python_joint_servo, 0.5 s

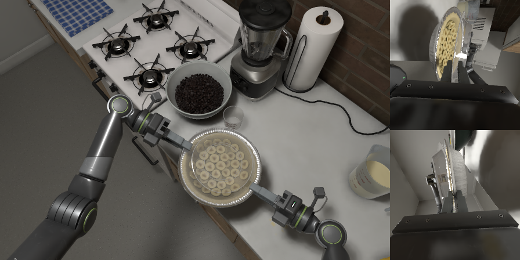R joints -1 39 99 116 -54 13, 497 -266 1047, 53 84 -12, -7 -10 -99, 9. L joints 55 -3 47 74 -100 5, 593 -75 1093, -34 -87 -36, -15 -33 93, 12. Torso joints 833. Camera 274 -172 1836, 45 9 -89, 7 -100 -7
right.servo_j([-0.024, 0.677, 1.736, 2.022, -0.935, 0.221])
right.gripper.move(0.009)
left.servo_j([0.954, -0.045, 0.821, 1.298, -1.742, 0.089])
left.gripper.move(0.012)
torso.move(0.833)

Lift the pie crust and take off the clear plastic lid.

right.servo_j([-0.021, 0.673, 1.739, 2.013, -0.936, 0.223])
right.gripper.move(0.000)
left.servo_j([0.960, -0.035, 0.744, 1.392, -1.727, 0.032])
left.gripper.move(0.007)
